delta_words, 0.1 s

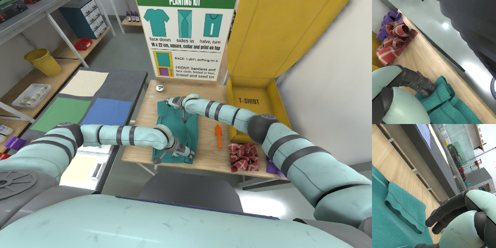R -79 580 458, -12 92 36, -85 -28 44, 25, tips 13 21 104, 18 58 105, 3 58 105. L -22 605 176, -11 99 1, -99 -11 8, 71, tips 13 2 105, 18 -81 105, 4 -82 105. Base. Head 7 55. Camera 1415, -1 86 51, 100 1 0

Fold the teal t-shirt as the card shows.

R right 21 up 9 near 15 tipnear 2 cw 2 close 1t500500500i500501500m500500500 L left 6 up 8 away 2 tipleft 2 close 1t500500500i500500500m500501500
